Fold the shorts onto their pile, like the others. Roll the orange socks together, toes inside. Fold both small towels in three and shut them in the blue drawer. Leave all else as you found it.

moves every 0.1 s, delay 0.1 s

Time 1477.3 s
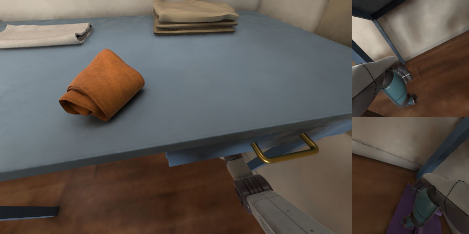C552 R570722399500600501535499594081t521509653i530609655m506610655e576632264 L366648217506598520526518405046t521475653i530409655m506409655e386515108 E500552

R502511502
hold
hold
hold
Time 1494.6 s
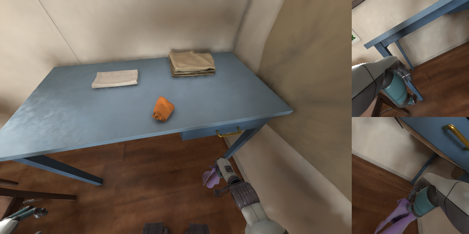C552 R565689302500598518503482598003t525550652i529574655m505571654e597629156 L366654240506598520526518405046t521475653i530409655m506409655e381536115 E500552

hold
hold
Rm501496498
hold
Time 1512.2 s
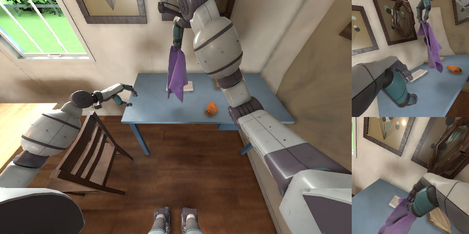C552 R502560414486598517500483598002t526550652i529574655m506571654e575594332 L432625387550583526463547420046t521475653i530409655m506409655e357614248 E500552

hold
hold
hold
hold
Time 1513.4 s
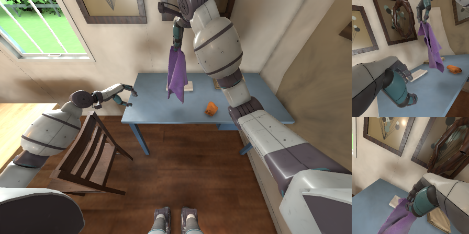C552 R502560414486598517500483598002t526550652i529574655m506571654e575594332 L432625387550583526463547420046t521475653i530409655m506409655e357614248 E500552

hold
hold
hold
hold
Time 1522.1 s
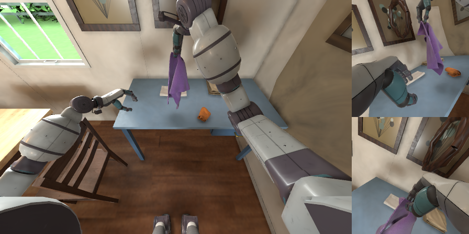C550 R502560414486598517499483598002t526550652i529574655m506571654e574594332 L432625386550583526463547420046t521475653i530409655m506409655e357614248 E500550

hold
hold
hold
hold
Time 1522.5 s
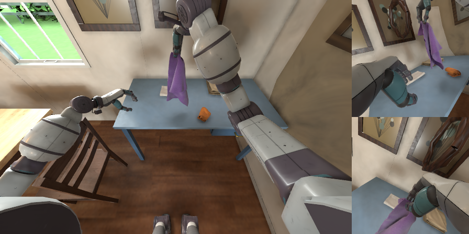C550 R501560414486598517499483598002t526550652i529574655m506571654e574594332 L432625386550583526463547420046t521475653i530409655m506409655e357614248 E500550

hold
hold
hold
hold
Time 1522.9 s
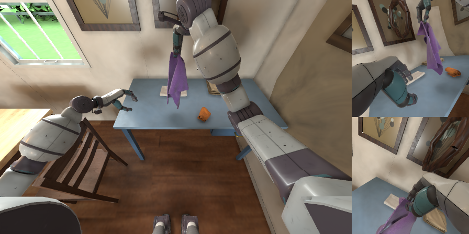C550 R502560414486598517499483598002t526550652i529574655m506571654e575594332 L432625386550583526463547420046t521475653i530409655m506409655e357614248 E500550

hold
hold
hold
hold
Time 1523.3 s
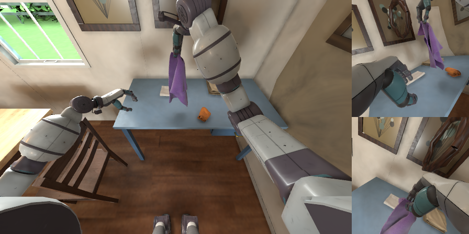C550 R502560414486598517499483598002t526550652i529574655m506571654e574594332 L432625386550583526463547420046t521475653i530409655m506409655e357614248 E500550

hold
hold
hold
hold
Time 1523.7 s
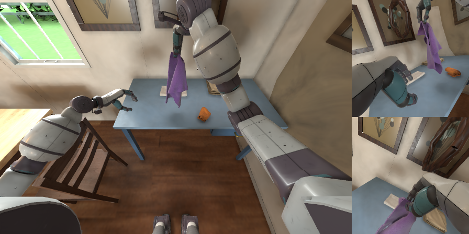C550 R502560414486598517499483598002t526550652i529574655m506571654e574594332 L432625386550583526463547420046t521475653i530409655m506409655e357614248 E500550

R500498500 L504500500504499502500
R500497500 L507500500508499505500
R500495500e504494502 L510501500511498507500
R500495500e508491503 L510500500512498508500
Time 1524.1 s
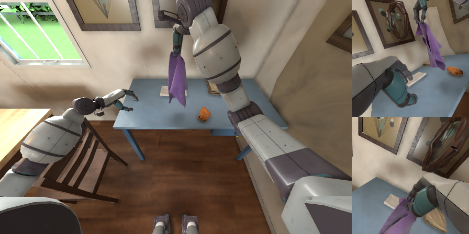C550 R501560414486598517499483598002t526550652i529574655m506571654e574594332 L433625387546583532462551423046t521475653i530409655m506409655e358615247 E500550

R501494500e510489503 L513501499513498509500
R500495499e510490503 L513501500515498509500
R500494500e507492503 L514501500516497510500
R500494500 L515501500516497510500
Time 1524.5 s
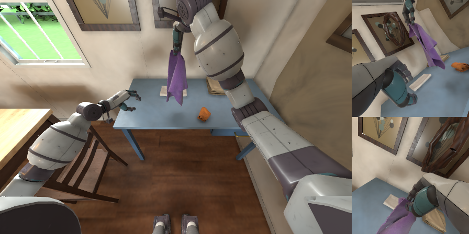C550 R502557414487598517500482598002t526550652i529574655m506571654e578590333 L438625388535580549457560432046t521475653i530409655m506409655e361619244 E500550

R500493500 L516501500517497510500
R500492500 L515501501517497510500
R500493500 L515502500517497511500
R500493500 L515501500517497511500t500499500i500501500m500501500
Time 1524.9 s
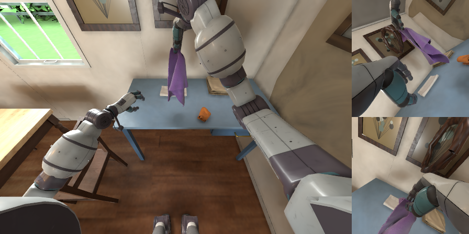C550 R502555414486598517499483598002t526550652i529574655m506571654e578588334 L443625388521571567451567445046t521475653i530409655m506409655e369629239 E500550

R500493500 L515501501517497511500
R500494500 L515502501516497510500
R500494500501500500500 L515502501516497510500
R500493500 L515503501517497510500
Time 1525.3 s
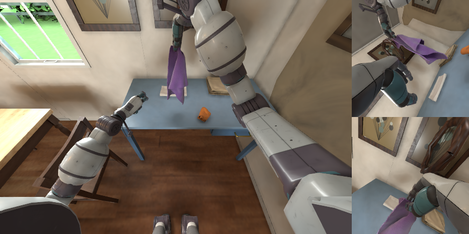C550 R501552414486598517499482598002t526550652i529574655m506571654e577586335 L448625389509556583443571458044t521474653i530410655m506410655e380638235 E500550

R500493499 L515503501517497511500
R500493499 L515502501517498511500
R500494500 L515502501517498510500
R500494501 L515502502517497510500
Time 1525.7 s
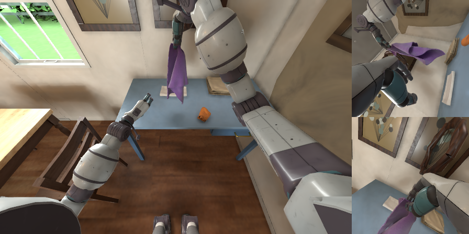C550 R501550413486597518499482598002t526550652i529574655m506571654e577585336 L454625390499535594433569473044t521474653i530410655m506410655e390644231 E500550

R500494501 L515503502516497510500
R501493500 L514502502516497511500t500499500
R500493500 L514502502517497511500
R499493500 L515503502517497510500
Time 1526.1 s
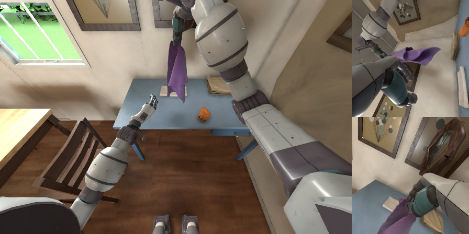C550 R502547413486597518499482598002t526550652i529574655m506571654e576583337 L459625391491512599424564485044t521474653i530410655m506410655e399649230 E500550

R500494500 L514503502516497510500
R500493500 L514502503516497510500i500501500m500501500
R500494500 L514502503516498511500
R500494500 L514502503517498511500
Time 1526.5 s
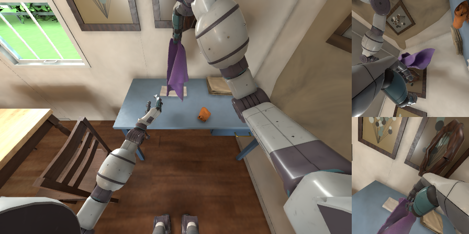C550 R502545414486597518500482598002t526550652i529574655m506571654e576581337 L464625392487491599417556494043t521473653i530410655m506410655e407652231 E500550

R500494500 L513501503517497511500e511503512
R500494499 L514502503516497510500e512503513
R500493499 L514501504516497510500e512502514
R500493500501499500500 L513501504516498510500e513502516
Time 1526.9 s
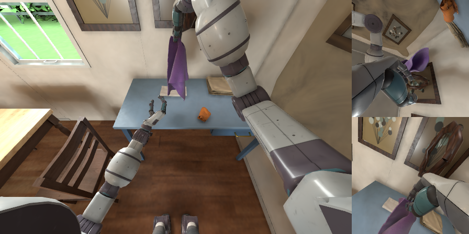C550 R502542413486597518500482598002t526550652i529574655m506571654e575580338 L470624393486464592409542503042t521473653i530411655m506411655e412653235 E500550

R500493500 L513501504517497511500e512502517
R500494500 L513502503516497511500t500499500e511501518
R500493500 L513501504516497510500
R499492500 L513499504516498510500
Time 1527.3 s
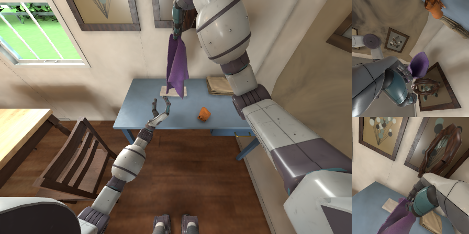C550 R502540413486597518499481598002t526550652i529574655m506571654e575578339 L476624394490442581404526507042t521473653i530411655m506411655e417654242 E500550

R500495500 L513501504516498510500
R500495500 L511501504515497510500
R500493500 L510499505514497509500
R500495500 L510499504513498508500i500501500m500501500
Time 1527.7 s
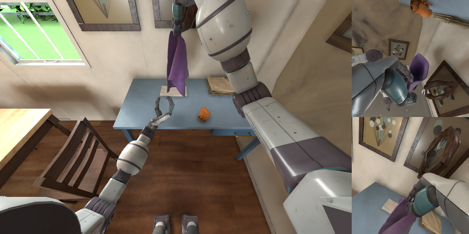C550 R502537414486597519499481598002t526550652i529574655m506571654e575576339 L481623395496425566401512508041t521473653i530411655m506411655e421654250 E500550

R500496500e504494502 L509499503511498507500
R500496500e508492502 L507499503510498507500
Re507493501 L504500501
hold
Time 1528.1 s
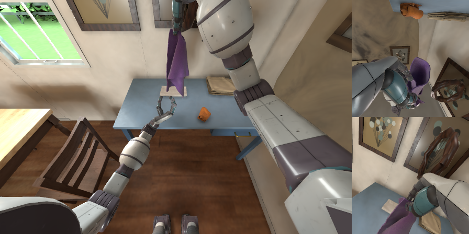C550 R501535413486597519499481598002t526550652i529574655m506571654e576574340 L484622395503415553400500506041t521473653i530412655m506412655e423653257 E500550

hold
hold
hold
hold
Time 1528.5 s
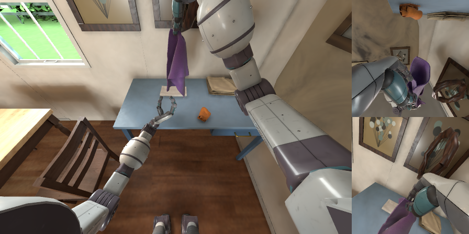C550 R501535413486597519499481598002t526550652i529574655m506571654e577573340 L485622395503415553400500506041t521473653i530412655m506412655e423653257 E500550

hold
L500499500
R500499500
hold
hold
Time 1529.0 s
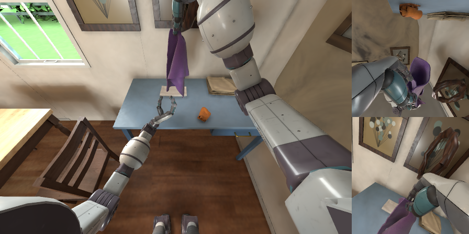C550 R501535414486597519499481598002t526550652i529574655m506571654e577573340 L485622395503415553400500506041t521473653i530412655m506412655e423653257 E500550

hold
hold
hold
hold
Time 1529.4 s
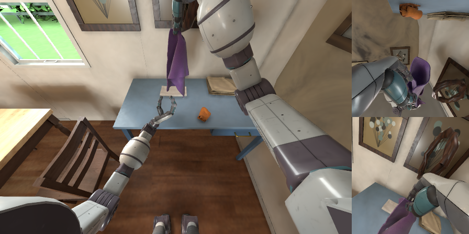C550 R501535414486597519499481598002t526550652i529574655m506571654e577573340 L485622395503415553400500506041t521473653i530412655m506412655e423653257 E500550

L502494503
L503487507501501500500
L504481511
L503480513i500501500m500501500
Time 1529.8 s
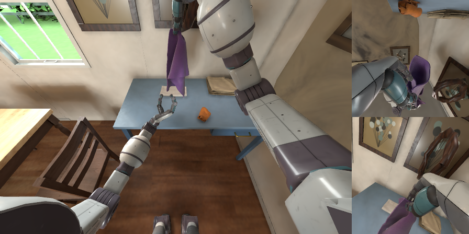C550 R501535414486597519499481598002t526550652i529574655m506571654e577573340 L485619397503415552400500506041t521473653i530412655m506412655e423652259 E500550

L503479514t500499500
L502478514t500498500i500502500m500503500
L502481512m500501500
L502485509t500493499i500505499m500503499
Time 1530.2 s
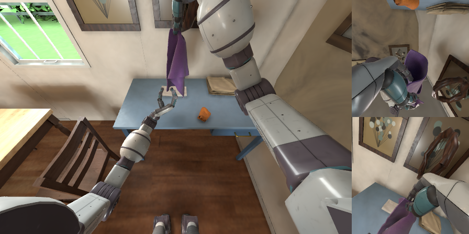C550 R501535414486597519499481598002t526550652i529574655m506571654e576573340 L486610403503415552400500507038t522472653i530413655m506414655e423650264 E500550

L502491505t500497500i500503500m500503500
L503497502t500495500i500505500m500505500
L503499500t500497500i500504500m500505500
Lt500496500i500505500m500506500
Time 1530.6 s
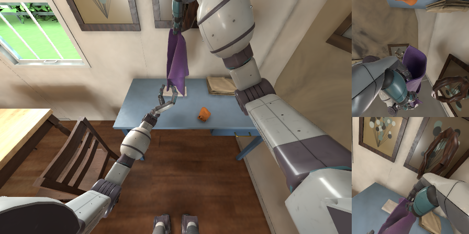C550 R501535414486597519499481598002t526550652i529574655m506571654e577573340 L487607404503415552400500507029t522467653i530418655m506418655e424650267 E500550

L502500499t500496500i500505500m500505500
Lt500495500i500505500m500505500
L502500500i500505500m500505500
L502500500t500496500i500505500m500505500
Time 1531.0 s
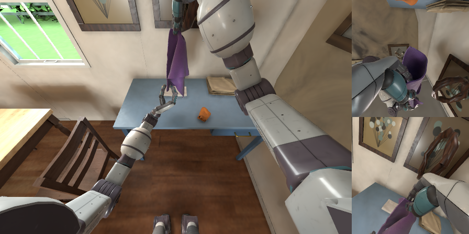C550 R501535414486597519499481598002t526550652i529574655m506571654e577573340 L488607404503415552400500507017t522462653i530424655m506424655e424650267 E500550

L503500500t499496500i500505500m500505500
Lt499496500i500505500m500506500
Lt500496500i500505500m500506500
L501499500t500495500i500505500m500506500
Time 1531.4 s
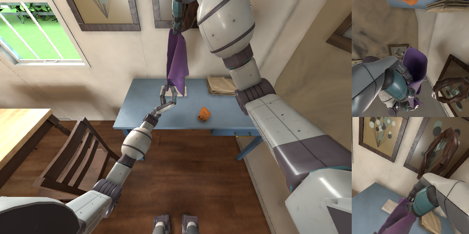C550 R501535414486597519499481598002t526550652i529574655m506571654e577573340 L489607404503415552400500507008t521458653i530429655m506430655e425650267 E500550

Lt500495500i500506500m500506500
Lt500495500i500506500m500506500
Li500507499
Lt501489497i499507497m500505497
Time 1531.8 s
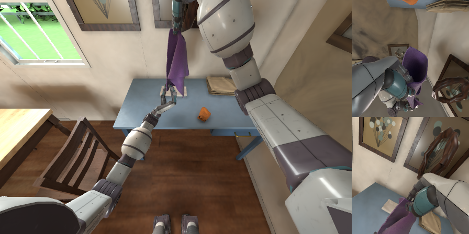C550 R501535414486597519499481598002t526550652i529574655m506571654e576573340 L489607404503415552400500507002t521457655i530434656m506436656e425650267 E500550

Lt502481494i499512495m500507496
Lt502476492i499514494m501509495
hold
hold
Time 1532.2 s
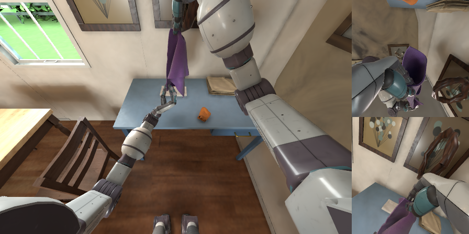C550 R501535414486597519499481598002t526550652i529574655m506571654e577573340 L489607404503415552400500507000t521457655i530438654m505436656e425650267 E500550

hold
hold
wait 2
R503500501 L498498500497499498500
R506500503501500501500 L497495500494499495500
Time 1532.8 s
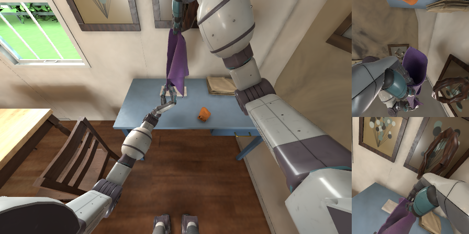C550 R501535414486597519499481598002t526550652i529574655m506571654e577573340 L489607404503415553400500507000t521457655i530439654m506436656e425650267 E500550

R509500504 L496493500491499492500
R510500504502500501500 L496493501490499491500
R510500505 L495492502490498491500
R510501505 L495491502489498490500
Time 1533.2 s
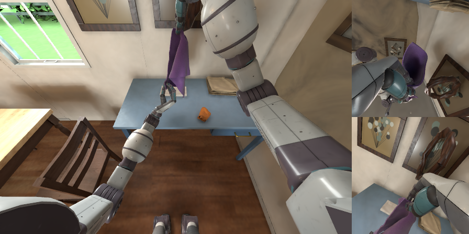C550 R505535415485597520499479598002t526550652i529574655m506571654e579574340 L487605405494422563401511504000t521457655i530439654m506436656e427652263 E500550

R510501506501500501500 L495490501488498489500
R511502505502500501500 L495489501488498489500
R513503505502499501500 L495488501487498488500
R513503505502499501500 L496487502487498488500
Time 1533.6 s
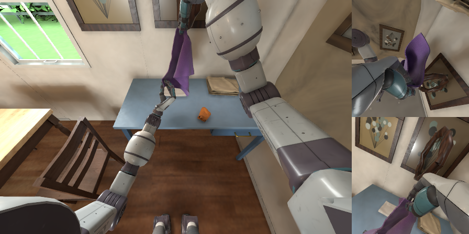C550 R509536418484596522499478597002t526550652i529574655m506571654e582575338 L484601406482435574403526499000t521457655i530439654m506436656e432654257 E500550

R512504506502500501500 L497487502486498487500
R512505506502500501500 L496487502485497487500
R511506505502500501500 L496486502485497486500
R512506504502500501500i500485495 L496485502486497487500
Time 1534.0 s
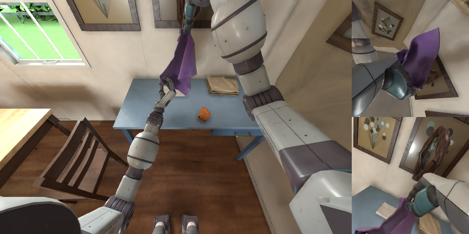C550 R513537420483596524499476597002t526550652i529575655m506571654e585578337 L482597408471453583409540491000t521457655i530439654m506436656e440656252 E500550

R511506504502500501500 L497486502486498487500
R511507505502499500500 L498485502485498487500
R511508505502499500500 L497484503485498486500
R511509504502500501500 L498484503485497486500
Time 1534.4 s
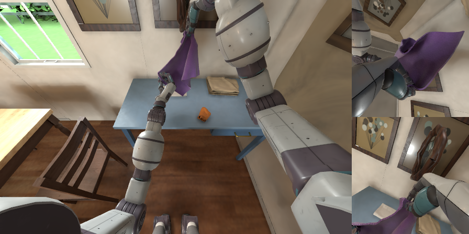C550 R518540422482595527499473596002t526550652i530575655m506571654e589581334 L480592409461479590419554477000t521458655i530439654m506436656e453657250 E500550

R511510503502500501500 L498484503486497487500
R510511503502500501500 L499484502486497487500e545490508
R510511504502500501500 L498484502485498487500e539489513
R509511504502499501500 L498484502485497486500e536487517
